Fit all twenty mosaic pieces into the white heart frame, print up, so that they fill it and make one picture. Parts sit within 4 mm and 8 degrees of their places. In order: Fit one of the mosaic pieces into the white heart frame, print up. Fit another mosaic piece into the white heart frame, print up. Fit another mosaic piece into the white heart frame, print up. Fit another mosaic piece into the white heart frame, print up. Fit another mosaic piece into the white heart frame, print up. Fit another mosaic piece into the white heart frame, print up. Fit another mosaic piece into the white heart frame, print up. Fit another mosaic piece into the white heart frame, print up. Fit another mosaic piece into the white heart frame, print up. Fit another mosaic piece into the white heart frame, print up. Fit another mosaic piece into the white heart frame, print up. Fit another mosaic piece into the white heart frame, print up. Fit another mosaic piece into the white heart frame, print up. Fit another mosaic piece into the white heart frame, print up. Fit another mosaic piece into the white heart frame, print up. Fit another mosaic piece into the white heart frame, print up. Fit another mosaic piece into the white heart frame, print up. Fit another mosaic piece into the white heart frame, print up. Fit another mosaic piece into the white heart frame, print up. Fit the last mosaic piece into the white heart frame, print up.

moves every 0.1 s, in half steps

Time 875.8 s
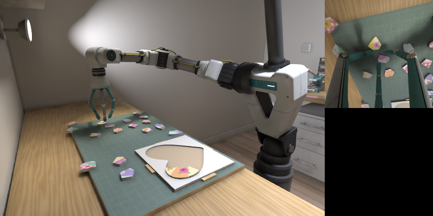C516 R425577478501600499599499484043t500472699i524514699m476514700e500512532

R468502536502502501500e493500488
R487500515
hold
hold
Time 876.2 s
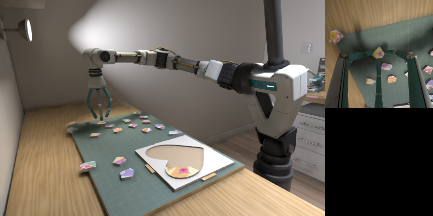C516 R421578482501600499599499483043t500472699i524514699m476514700e499511531

hold
hold
R502508499
R502518499
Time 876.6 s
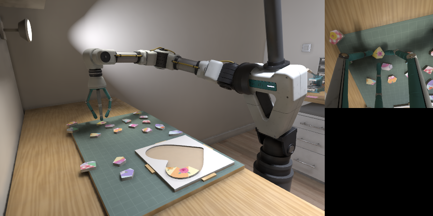C516 R421579482501600500599499483043t500472699i524514699m476514700e499511531

R502528499
R502530501
R504526501
R504518499
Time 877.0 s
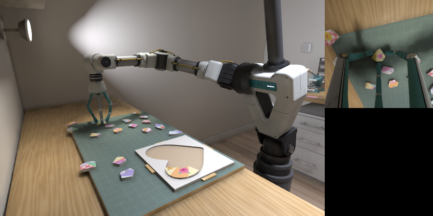C516 R420584483501600500599499483043t500472699i524514699m476514700e499513532

R504510499
hold
R502500499
hold
Rt500504500i496498500m505498500
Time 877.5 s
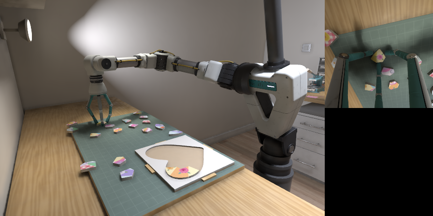C516 R421586483501600500599499483043t500472699i524514699m476514700e499514532

hold
Rt500504500i496498500m505498500
Rt500504500i496498500m501499500
Rt500502500i497498499m504498499
Rt500506498i492495497m509494497
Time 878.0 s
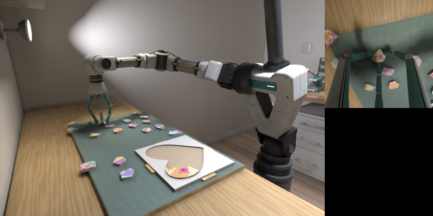C516 R421586482501600500599499483035t500476700i521512700m480512700e499514532

Rt500508498i490494497m512493496
hold
Rt500507498
hold
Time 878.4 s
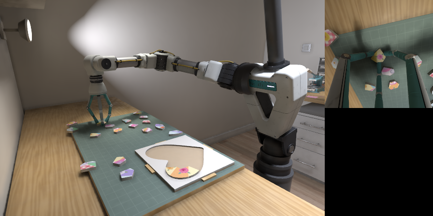C516 R421586482501600500599499483033t500477699i520511699m481512699e499514532

Rm510493497
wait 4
R504496499
hold
hold
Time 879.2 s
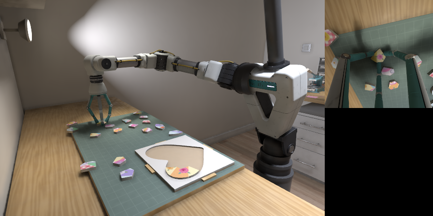C516 R421586482501600500599499483033t500477699i520511699m481511699e499514532

hold
R502488499
R505480497499502502500
R511466491499508502500
R522458482499518502500
